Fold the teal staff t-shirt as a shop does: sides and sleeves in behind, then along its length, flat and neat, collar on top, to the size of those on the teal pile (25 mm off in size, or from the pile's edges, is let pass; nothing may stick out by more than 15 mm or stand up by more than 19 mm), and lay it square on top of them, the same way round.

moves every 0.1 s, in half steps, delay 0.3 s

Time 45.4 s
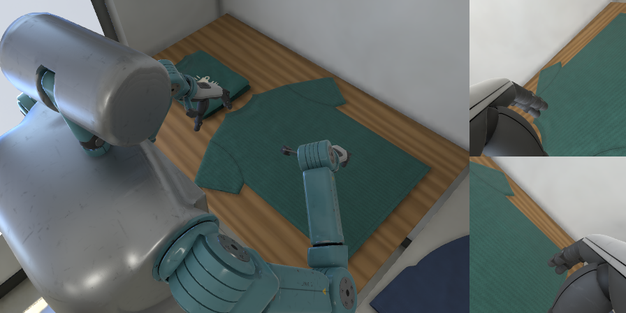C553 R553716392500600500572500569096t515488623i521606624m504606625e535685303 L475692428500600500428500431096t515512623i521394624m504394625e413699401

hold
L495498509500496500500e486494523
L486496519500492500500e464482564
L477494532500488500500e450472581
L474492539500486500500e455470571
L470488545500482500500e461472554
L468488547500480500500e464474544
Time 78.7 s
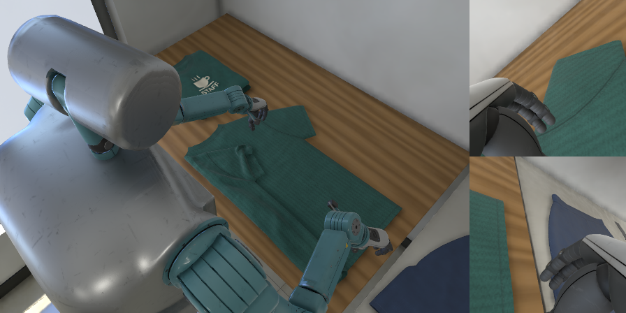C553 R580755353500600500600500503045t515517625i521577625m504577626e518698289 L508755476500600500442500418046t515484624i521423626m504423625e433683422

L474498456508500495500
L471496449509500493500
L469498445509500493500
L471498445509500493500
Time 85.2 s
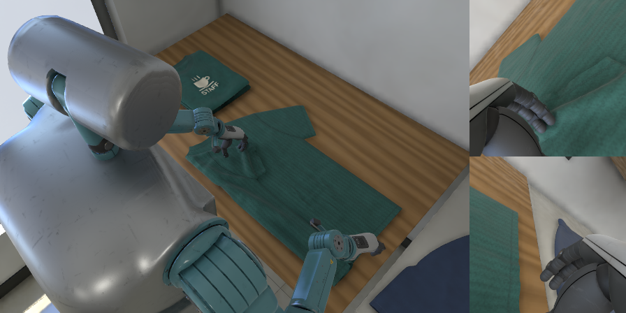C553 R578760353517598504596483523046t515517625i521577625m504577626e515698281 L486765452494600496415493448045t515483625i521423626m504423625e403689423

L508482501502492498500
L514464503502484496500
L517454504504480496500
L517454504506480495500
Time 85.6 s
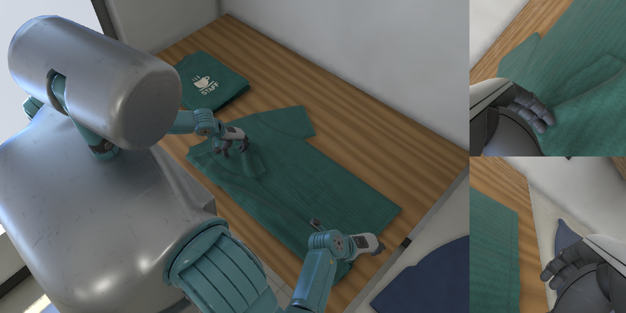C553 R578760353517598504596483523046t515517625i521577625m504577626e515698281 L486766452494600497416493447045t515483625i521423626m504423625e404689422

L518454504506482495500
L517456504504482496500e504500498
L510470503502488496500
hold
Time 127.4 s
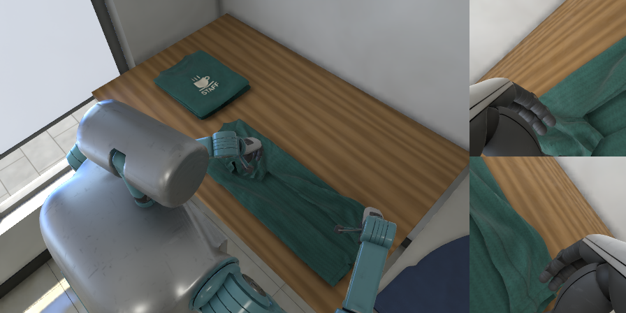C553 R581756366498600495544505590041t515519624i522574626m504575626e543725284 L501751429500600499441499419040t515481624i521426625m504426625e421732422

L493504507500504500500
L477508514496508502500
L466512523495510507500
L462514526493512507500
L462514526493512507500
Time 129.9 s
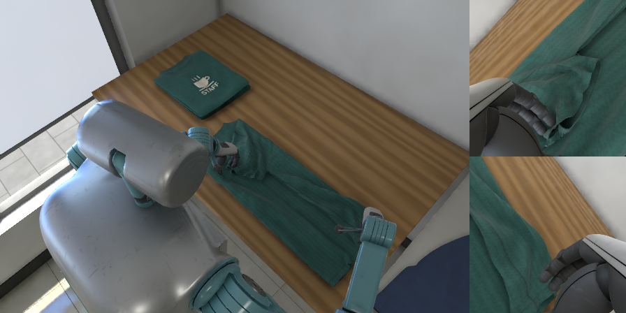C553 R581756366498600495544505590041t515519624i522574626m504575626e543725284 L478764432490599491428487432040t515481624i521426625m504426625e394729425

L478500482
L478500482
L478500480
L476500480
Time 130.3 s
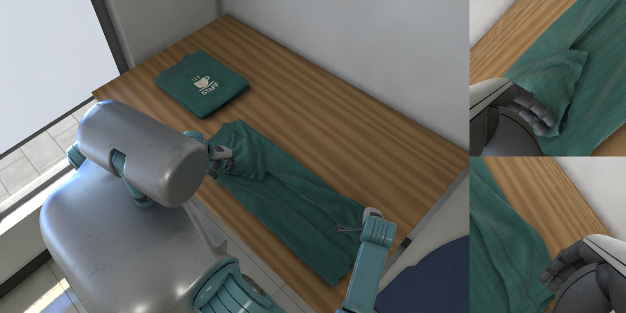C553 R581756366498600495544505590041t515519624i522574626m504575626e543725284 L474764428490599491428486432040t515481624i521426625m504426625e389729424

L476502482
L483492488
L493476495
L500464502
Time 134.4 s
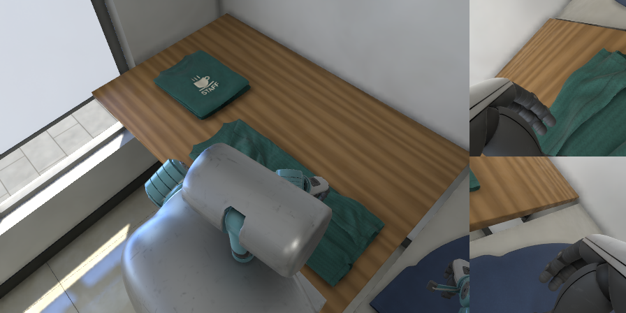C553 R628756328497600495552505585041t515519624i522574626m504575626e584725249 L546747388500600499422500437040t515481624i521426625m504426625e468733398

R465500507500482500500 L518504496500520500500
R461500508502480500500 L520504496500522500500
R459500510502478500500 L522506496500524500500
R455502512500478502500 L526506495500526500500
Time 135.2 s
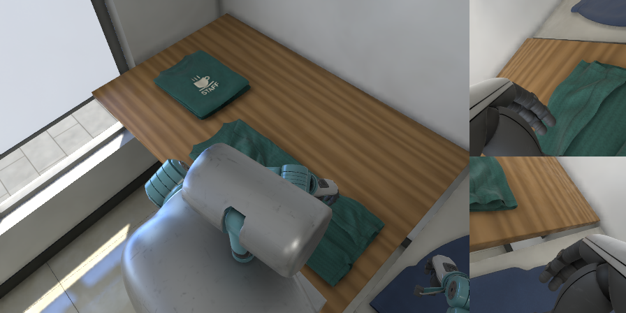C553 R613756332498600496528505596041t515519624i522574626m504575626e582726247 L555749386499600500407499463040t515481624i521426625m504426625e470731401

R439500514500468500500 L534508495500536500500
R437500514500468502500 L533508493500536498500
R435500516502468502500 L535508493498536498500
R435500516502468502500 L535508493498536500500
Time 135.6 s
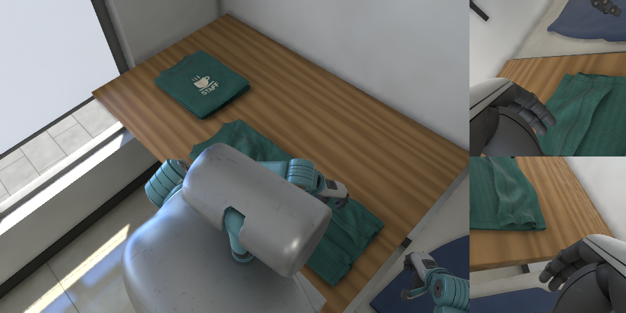C553 R601756335500600496507504600041t515519624i522574626m504575626e581727247 L561751385500600500401500487040t515481624i521426625m504426625e472728404

R435502516502466500500 L536508495500538500500
R435502516502466500500 L536508495500538500500
R435500516502468502500 L534508495500536500500
R437500516500468502500 L533508493500536498500
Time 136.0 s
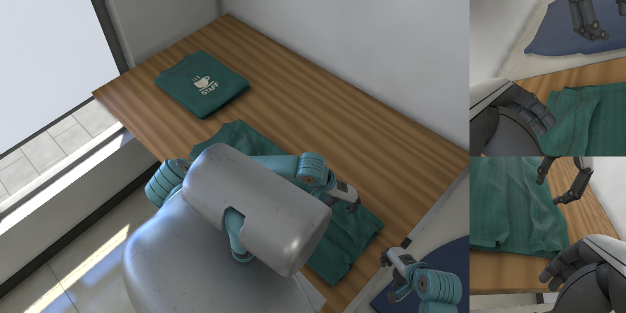C553 R588757338500600498483503598041t515519624i522574626m504575626e581728248 L569753383500600500401500513040t515481624i521426625m504426625e477725406

R439500514500468500500 L534508495500536498500
R441500514502470500500 L532506495500534500500
R443500514502472502500 L529506493500532500500
R445500513500472502500 L529506493500532500500
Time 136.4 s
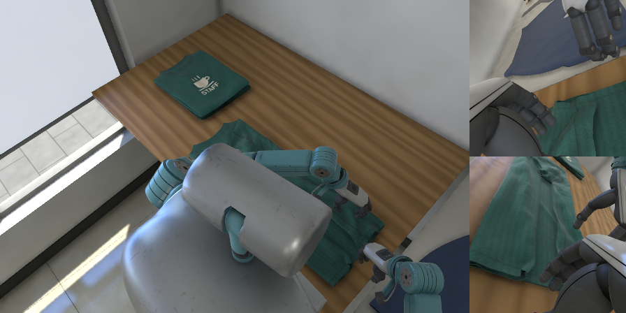C553 R575757341501600498461502592041t515519624i522574626m504575626e580729253 L576754382500600500408500538040t515481624i521426625m504426625e484721407

R449500513500474500500 L528508495500530500500
R453500513502476500500 L526506495500528500500
R457502510502478502500 L524506496500524498500
R459502510500480502500 L522504496500522498500
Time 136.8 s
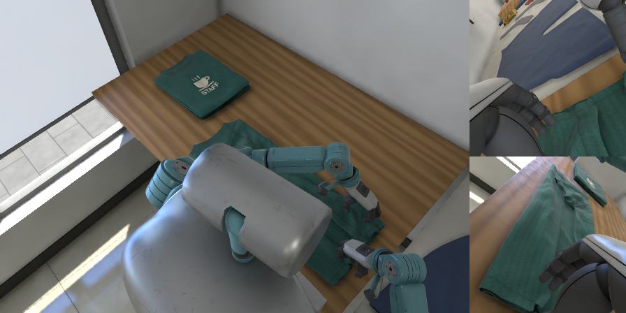C553 R565757343501600499446501584041t515519624i522574626m504575626e580730258 L581755381500600500417500556040t515481624i521426625m504426625e493718405

R465500509500482500500 L520504496500520500500
R471500507500484500500 L516504498500518500500
R482500504 L510502499
hold
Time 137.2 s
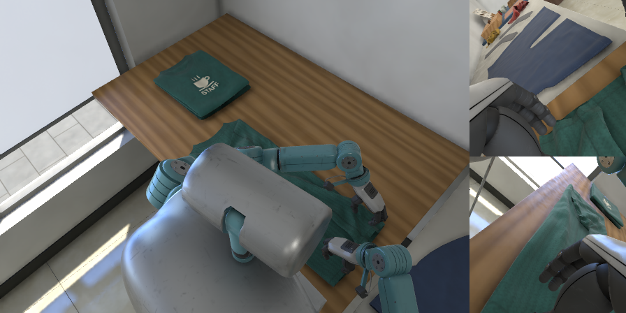C553 R556757346500600500434501575041t515519624i522574626m504575626e579731263 L585757380500600499427500569040t515481624i521426625m504426625e499715403

L500500500502500500500
hold
hold
R502512500502500502500 L498512498498500500500
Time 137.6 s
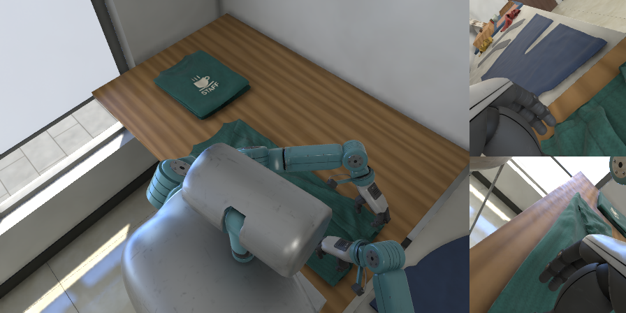C553 R554757346500600500431500572041t515519624i522574626m504575626e579731264 L587757380500600500431500572040t515481624i521426625m504426625e501714402

R504522500e487508491 L498522496498500498500
R504528500502500502500 L499528494498500498500
R502526500502500502500 L499528494498500498500
R502528500502500502500 L499528494498500498500
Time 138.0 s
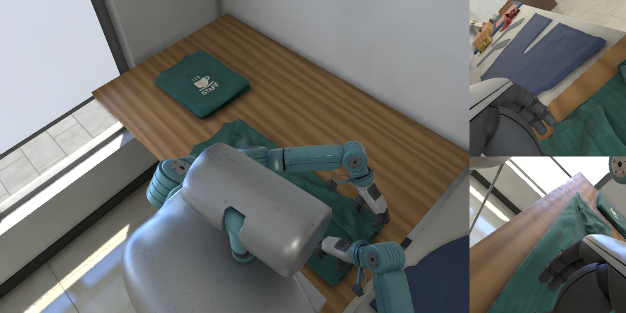C553 R555759346499600500431499572041t515519624i522574626m504575626e577732263 L586759380501600499431501572040t515481624i521426625m504426625e501715401

R504526500502500502500 L499526494498500498500
R502522500 L500522496498500498500
R502516500 L500516498
R500512502 L500512500
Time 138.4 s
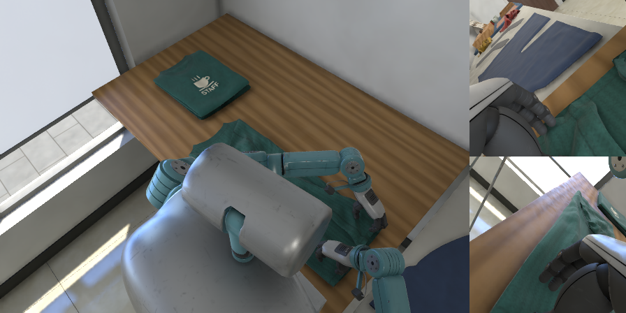C553 R555765346498600502431497572041t515519624i522574626m504575626e576733261 L586765378502600498431503572040t515481624i521426625m504426625e500717399

R500512502 L500512500
R500514500 L500514500
R500512500 L500512500
R500508500 L500508500
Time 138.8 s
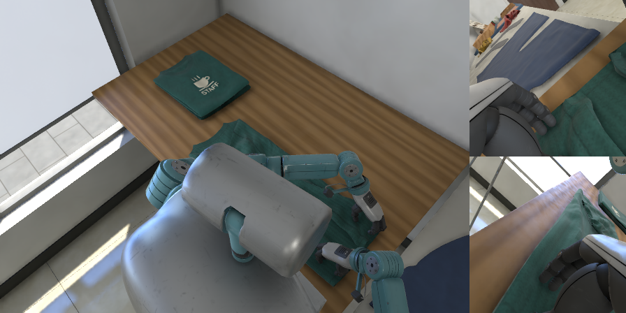C553 R555768346498600502431497572041t515519624i522574626m504575626e575734260 L587768378502600497431504572040t515481624i521426625m504426625e500718399

R500508500
hold
Rt500501500i499500499m500500499 L498508500
Lm501500500
hold
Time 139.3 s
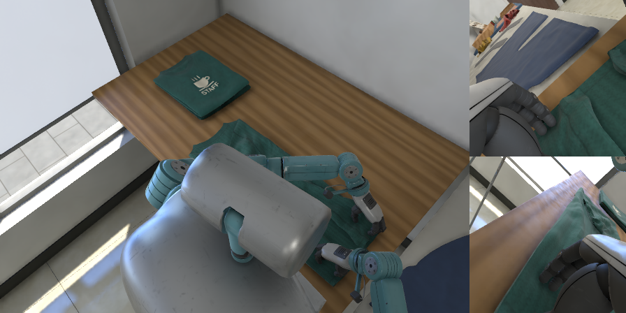C553 R555769346498600502431497572041t515519624i521574625m504574625e575734260 L587768378503600498431504572040t515481624i521426625m504426625e500718398

Rt501502500
Rm500499500 Lt500498500i500502500m500501500
Rt500505500i500497501m500496501 Lt500495500i500505500m500505500
hold
Ri500496500m500496500 Li500505500m500505500
Rt500505500i500494500m500495500 Lt500495500i500505500m500505500
Rt500505500i500494500m500495500 Li500505500m500505500
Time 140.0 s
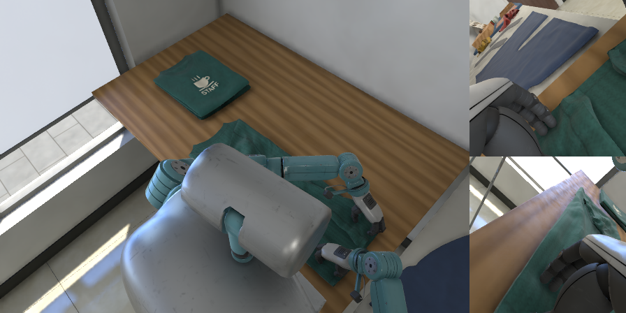C553 R555769346498600502431497572038t515520624i521573626m504572625e575734261 L586768378502600498431503572035t515480624i521429625m505429625e500718398

Rm500495500 Lt501495500i500506500m500505500
Rt500505500i500494500m500495500 Lt501495500i500506500m500505500
Rt500505500i500493500m500495500 Lt501494500i500506500m500505500
Rt500506500i500493500m500495500 Lt501494500i500506500m500505500
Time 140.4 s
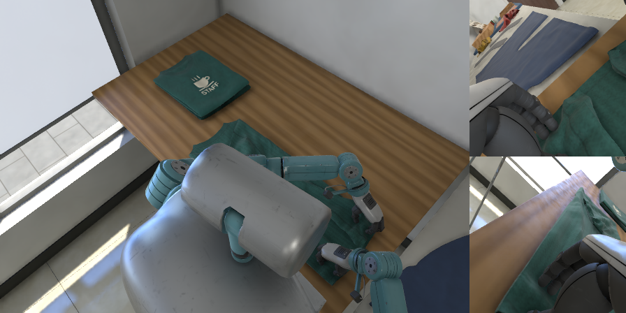C553 R555768346498600502431497572030t515522625i521567626m504567625e575734261 L586768378503600498431503572028t514477625i521434626m505435625e500718398

Rt501506500i500492500m500495500 Lt500494500i500506500m500505500
Rt501507500i500492499m500494500 Lt500493500i500507500m500505500
Rt501507500i500491499m500494500 Lt500493500i500507500m500505500
Rt500507500i500491499m500494500 Lt501497499i500508499m500505500
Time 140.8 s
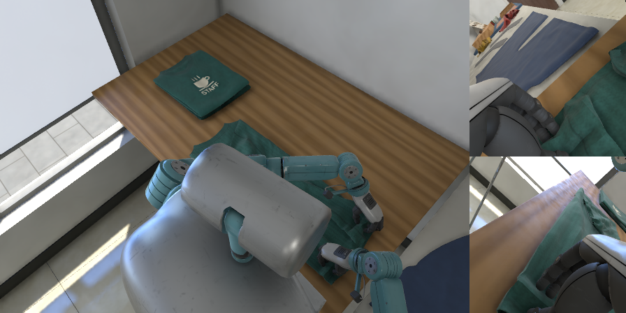C553 R555768347498600502431497572019t515526625i521560627m504561626e575734261 L587768378503600497431504572018t515474625i521441626m505441625e500718398

Rt500502499i500493499m500494499 Li500509498m500506500
Ri500493499m500493499 Li500509498m500506500
Ri500493498m500493499 Lm500506499
Rm500494500 Lm500506500
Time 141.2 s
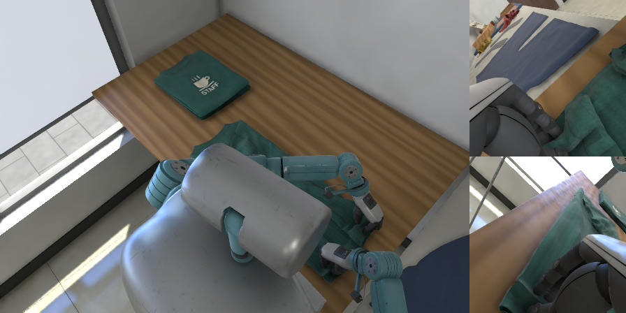C553 R555768346498600502431497572011t515529625i521553626m504556626e575734261 L587768378503600497431504572012t514473625i522447626m505446626e500718398

Rm500494500 Lt501487498i499506498m500503498
Rt501512498i499494498m501497498 Lt502476493i498512494m500506496
Rt502523493i498487494m501494495 Lt504467488i497518491m500509494
Rt504532488i497481491m501491494 Lt504469488
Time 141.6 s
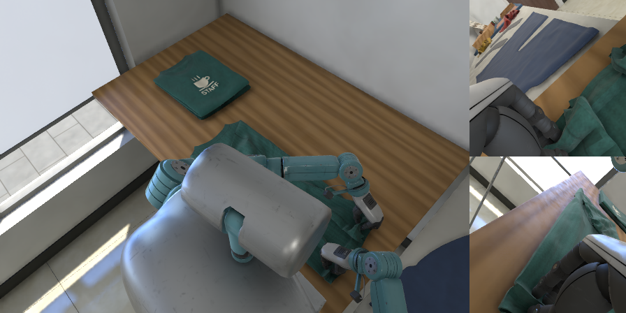C553 R555768347498600503431497572007t515528624i521549625m504550626e575734261 L587768378503600497431504572006t515472625i522452625m505451626e500718398

Rt504530488
Lt504469488i496519490m503510495
Rt504530488i498481490m501491495
Rt504531488i497481490m501490495 Li497520490m503511495
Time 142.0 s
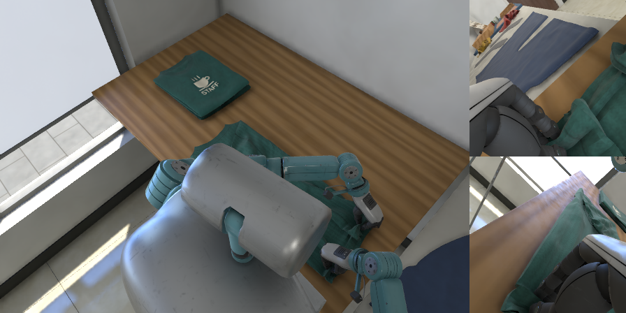C553 R555769347498600503431497572002t515531624i521547625m504549625e575734260 L586768378503600497431504572002t514468624i521452625m502451625e500718398

Lt505469488
Rt504531488
Rm503490495 Lt504468487m500511494
hold
hold
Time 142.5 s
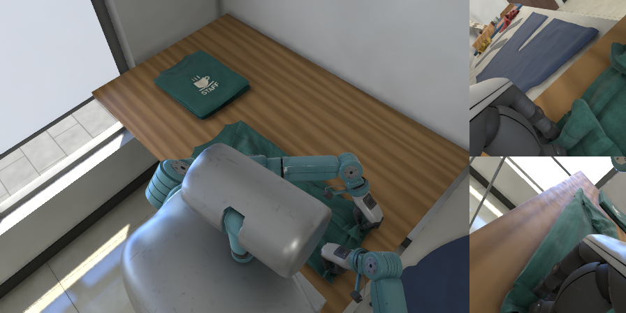C553 R555769347498600503431497572002t514532624i521548625m502548625e575734260 L587768378503600497431504572001t514469625i521453625m505452626e500718398

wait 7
R500496500 L498496504
R498482500498500500500 L497482506502500502500
R496468502498500498500 L497468506502500502500
R494460505t504532487 L496460504502500504500
R491454507498500498500 L495454507502500504500
R491452509498500498500m503489494 L493452511
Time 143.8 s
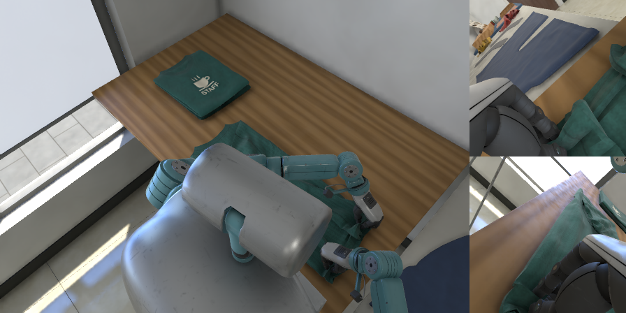C553 R555766347498600502431498572001t514532624i521548625m502548625e576734262 L586766379502600498431503572001t514468625i521453625m506452626e500717400

R489448511 L489448513502500502500
R487446511 L489444513
R483442516 L485442515500500500500
R482442518 L484442518e489478529
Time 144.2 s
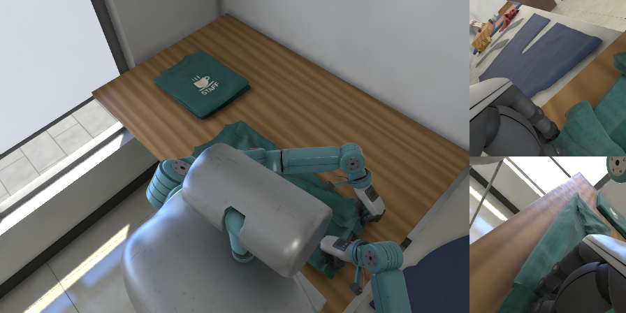C553 R553757348500600500431500572001t515532624i521548625m504549626e578732267 L585757380500600500431500572001t514468625i521453625m506452626e499714403

R480442522 L480442522
R478442522 L478444524
R476444522 L478444524
R474448525 L476448524
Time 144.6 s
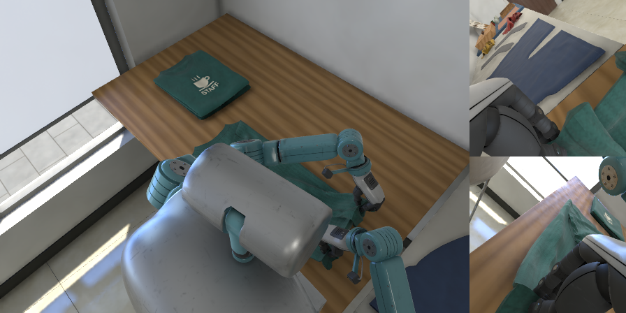C553 R549743352500600500431500572001t515532625i521548625m505549626e580729276 L581743384500600500431500572001t514468625i521453625m506452626e497710409

R474452527 L476452526
R474454527e515466549 L477456528
R474458527e524456544 L474458527
R474462525e524454540 L474462527
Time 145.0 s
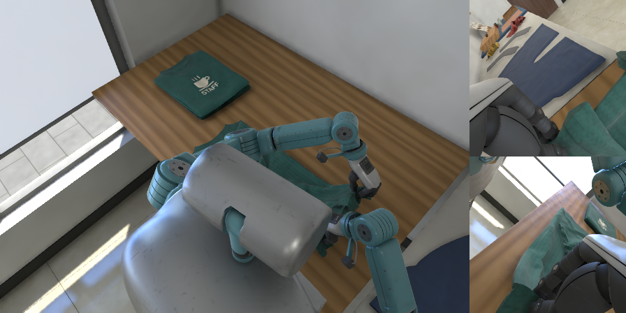C553 R545733356500600500431500572001t515532625i521548625m505549626e580726287 L577733389500600500431500572001t514468625i521453625m506452626e494706413

R474468525e520456536 L476468526
R476472524e517456532 L478472526
R480476522e517458529 L480476522
R482480518e514462523 L484480518
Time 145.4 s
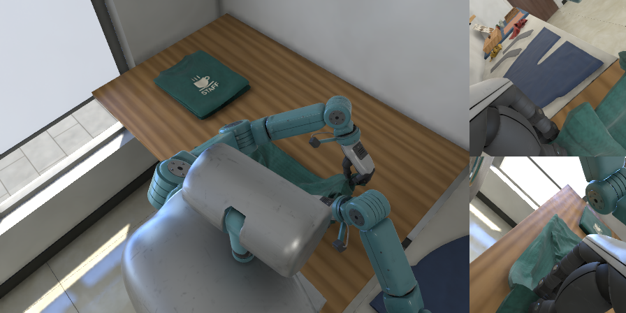C553 R539724362500600500431500572001t515532625i521548625m505549626e585717295 L571724395500600500431500572001t514468625i521453625m506452626e491703417

R489488509e509476513 L489488511
R496496502
L500500500
R500500500
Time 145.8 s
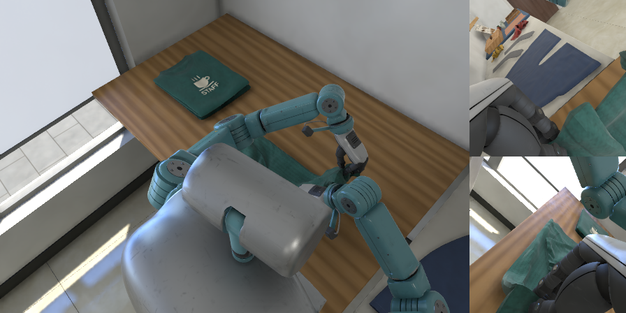C553 R535720366500600500431500572001t515532625i521548625m505549626e588709300 L568720399500600500431500572001t514468625i521453625m506452626e489701419

hold
hold
hold
hold
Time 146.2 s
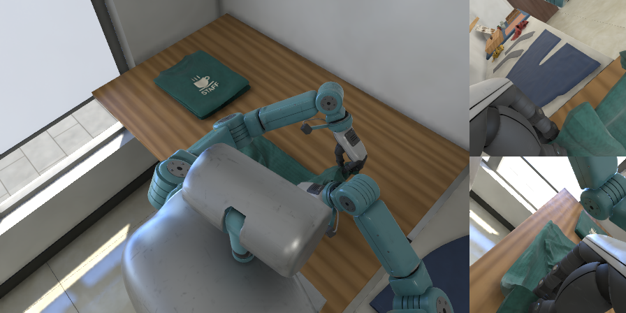C553 R535720366500600500431500572001t515532625i521548625m505549626e588709300 L568720399500600500431500572001t515468625i521453625m506452626e489701420

hold
B500501500
B499506500
B498516500
B498528500
B497539501
B496548501
B495556500
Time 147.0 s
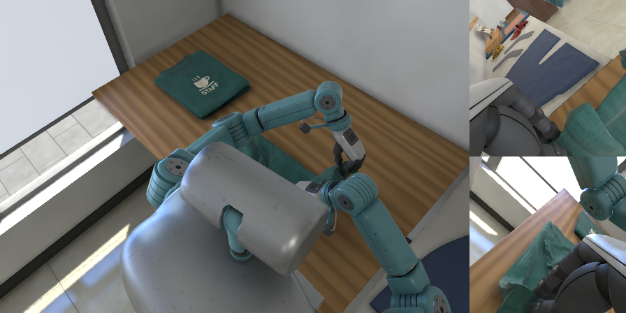C553 R531720370500600501431499572001t515532625i521548625m505549626e583709305 L563720403500600500431500572001t515468625i521453625m506452626e484701424

B495561500
B495564501
B495565501
B494564501
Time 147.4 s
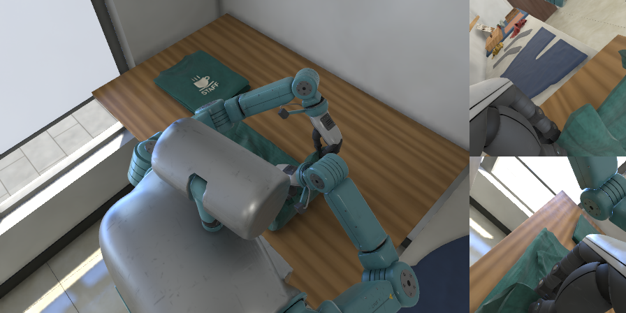C553 R514720387500600501431499572001t515532625i521548625m505549626e567709322 L547720420500600500431500572001t515468625i521453625m506452626e468701441

B494561500
B495556500
B496549500
B497540501
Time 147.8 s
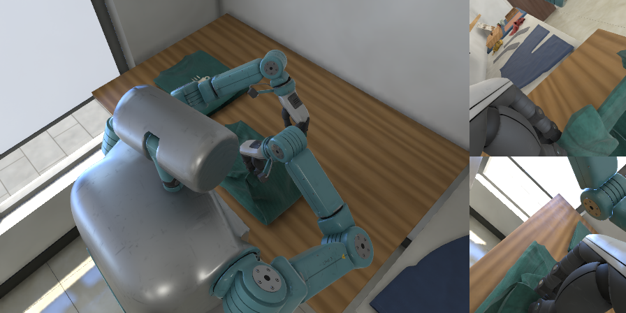C553 R497720406500600500431500572001t515532625i521548625m505549626e548709342 L529720439500600500430500572001t515468625i521453625m506452626e448701461

B498529501
B499518500
R504500498500500500500
hold
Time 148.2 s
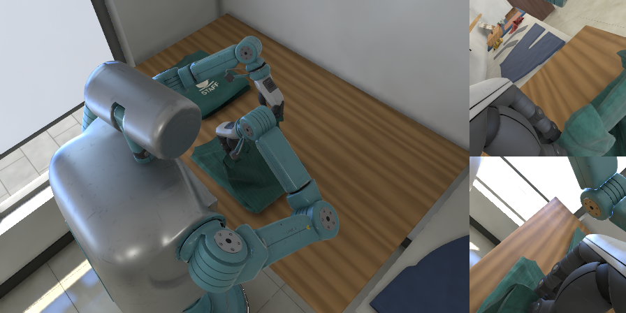C553 R481720422500600500430500572001t515532625i521548625m505549626e535709356 L514720455500600500430500572001t515468625i521453625m506452626e435701474

hold
hold
hold
hold
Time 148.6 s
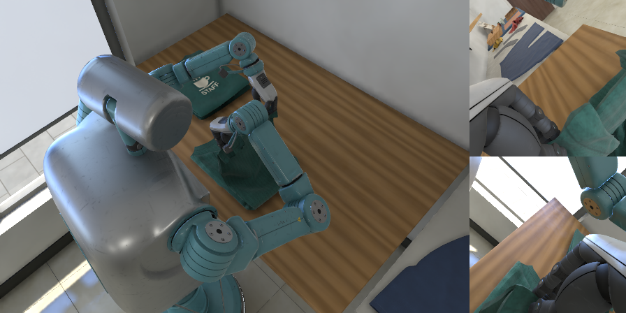C553 R481720422500600500431500572001t515532625i521548625m505549626e534709357 L513720455500600500430500572001t515468625i521453625m506452626e434701476

hold
hold
hold
hold
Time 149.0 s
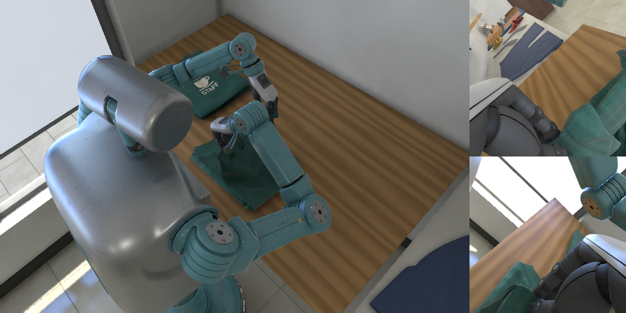C553 R481720422500600500431500572001t515532625i521548625m505549626e534709357 L513720455500600500430500572001t515468625i521453625m506452626e434701476

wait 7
R493506507 L493508507
R485514513 L485514515
R480522520 L482520522
R478524522 L480524522
R476528524 L478530524
R476532526 L476532526
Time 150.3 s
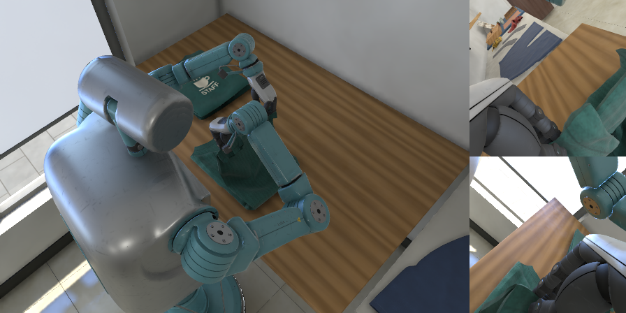C553 R479722424500600500431500572001t515532625i521548625m505549626e532710358 L511722457500600500430500572001t515468625i521453625m506452626e431702476

R474536527 L475536529
R474540527 L474538527
R472544525 L474542527
R474546527 L476546526
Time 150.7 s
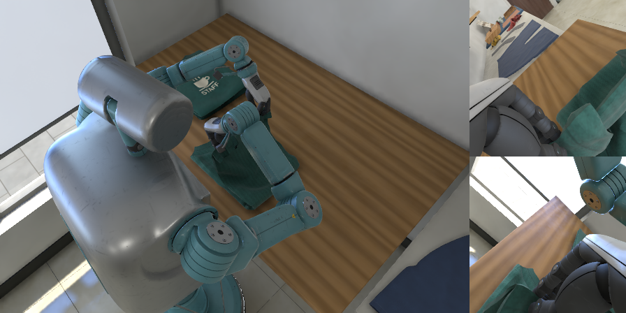C553 R474728430500600500431500572001t515532625i521548625m505549626e528712362 L507728463500600500430500572001t515468625i521453625m506452626e425705477

R476548524 L478550526
R478550522 L478550524
R478548520e485506508 L480550522
R480550518e495496509 L484550520
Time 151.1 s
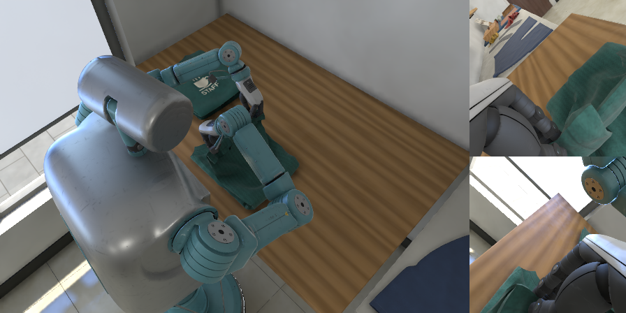C553 R469737435500600500431500572001t515532625i521548625m505549626e523716364 L501737468500600500431500572001t515468625i521453625m506452626e419708477

R485548515e503490508 L485548515
R487546511e503490508 L487546513
R491542511e505490508 L491542511
R493540509e505488508 L493540509
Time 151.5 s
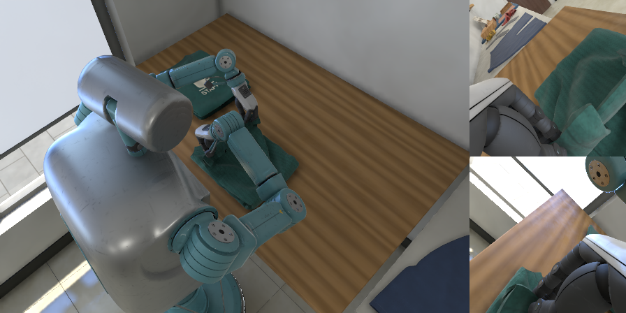C553 R464748439500600500431500572001t515532625i521548625m505549626e521716365 L498748472500600500430500572001t515468625i521453625m506452626e415711476

R495534507e503492506 L495536507
R494528505e500494504 L496528504
R496518500 L496518502
R500506500
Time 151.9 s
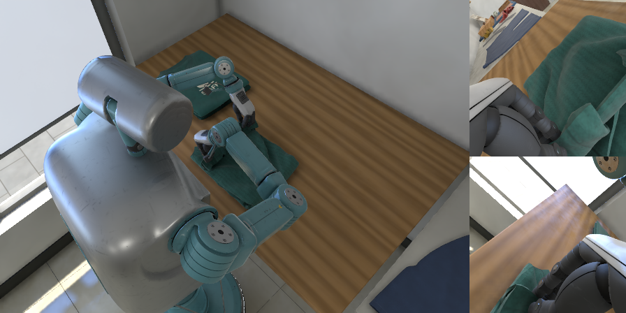C553 R463756441500600500431500572001t515532625i521548625m505549626e521713367 L496756474500600500430500572001t514468625i521453625m506452626e414713475

hold
hold
hold
hold
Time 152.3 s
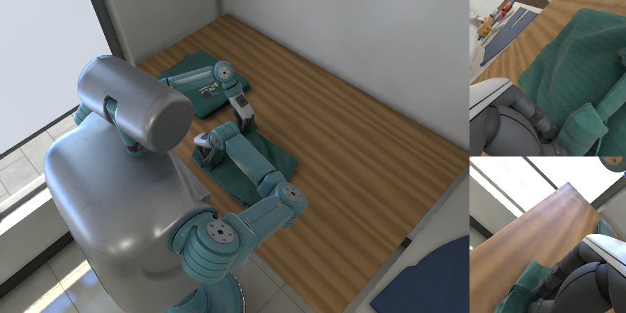C553 R462759442500600500431500572001t515532625i521548625m505549626e521713367 L495759475500600500430500572001t514468625i521453625m506452626e413714474

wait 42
R496502502500502500500t503531488i498481491m500489494 L498502502t504469488i497518491
R494504505500504500500t502520493i499493496m499499497e501492508 L497502506t503480493i499507496m499501497
R493504507500504500500t501500498i500513501m499514500e501486512 L495504507t501499498i500487501m498487499
R495504509500504500500t501488500i501525501m501526501e501486510 L493504507t501512500i500475501m499476500
R495504507500504500500t501484501i500525500m501522500e497494508 L493504507t500515500i500475500m499478500
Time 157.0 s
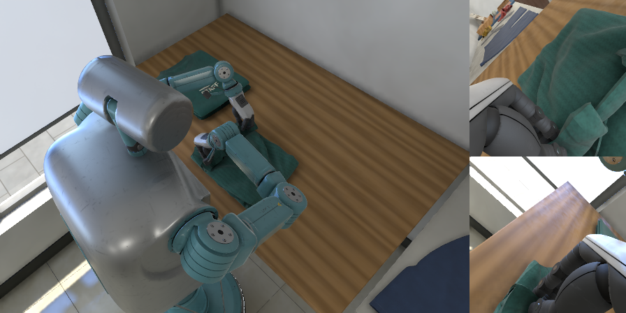C553 R461760442500600500431500573001t514532625i521548625m503549626e521713367 L495760475500600500430500572002t515468625i522452625m505451626e413714474

R495504507500504500500t500485501i500519499m501515499 L493504507t500515501i499481499m500483500
R495504507500504500500t500494500i500507499m501505499 L495504507t500506500i499493499m500494499
R493504507500504500500i500501500m500501500 L495504507m500499500
R493504507500504500500t500501500 L495504507t500499500
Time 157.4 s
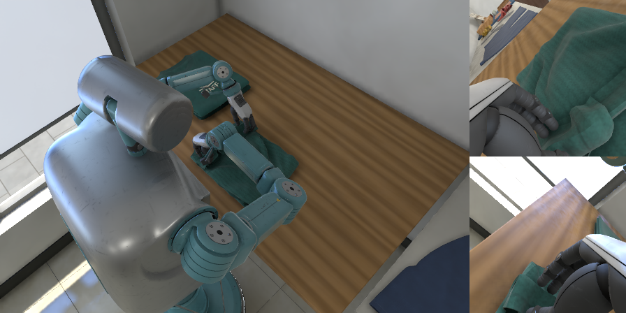C553 R460761444500600500434500575041t515519625i521575625m504574625e521711369 L493761477500600500430500572041t515481624i521425625m504425625e412714475

R495506507500504500500i500499500 L495504507
R494506505500504500500i500499500 L495502507500502500500
R492504505500504500500 L493504507
R491504509 L491504509
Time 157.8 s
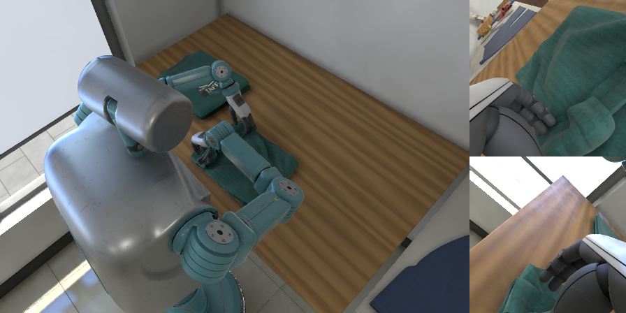C553 R459762445500600500436500577041t515519624i521575625m504574625e519712370 L492761478500600500430500572041t515481624i521425625m504426625e411714475

R489506513 L487506511
R487508515 L485506513
R485508513 L485506513
R485504513500504500500 L485504515
